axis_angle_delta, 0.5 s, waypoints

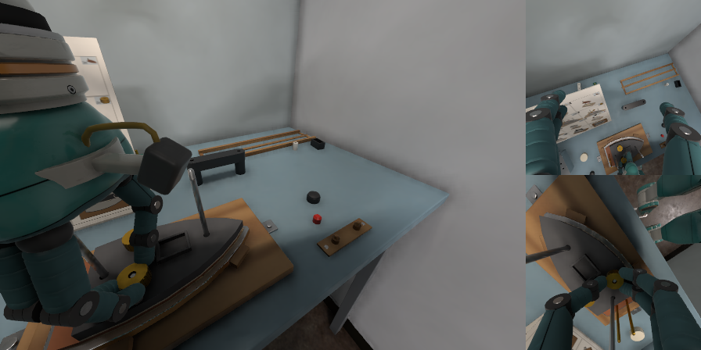R 305 97 63, -1 0 -100, -98 21 1, 14, tips 0 -16 145, 12 16 146, -12 14 146. L 539 182 403, 50 -6 -86, -1 -100 6, 126, tips 0 75 145, 12 -74 147, -12 -74 147. Base. Head -8 32. Camera 197 -12 225, 84 -12 -53, -14 -99 0

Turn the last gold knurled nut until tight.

right position: 0.0 0.0 0.0; rotation: -0.05 -0.44 -0.89 0.2; gripper: 2.1; thumb: 0.0 -0.3 -0.1; index: 0.0 0.3 0.0; middle: 0.0 0.4 -0.1
left position: 0.0 0.0 0.0
base: 0.0 0.0 0.0
head: -0.1 -0.1
